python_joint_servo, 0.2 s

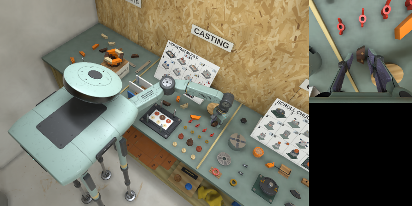R joints 14 104 93 63 76 94 121, 668 -461 34, 0 0 -100, 31 95 0, 40. Torso joints 605. Base. Camera -249 -577 1318, 49 33 -81, 61 -79 5
arm.servo_j([0.243, 1.814, 1.622, 1.108, 1.330, 1.635, 2.108])
arm.gripper.move(0.040)
torso.move(0.605)
base.move(0.000, 0.000, 0.000)

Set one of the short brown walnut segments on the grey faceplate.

arm.servo_j([0.240, 1.803, 1.627, 1.117, 1.336, 1.623, 2.105])
arm.gripper.move(0.034)
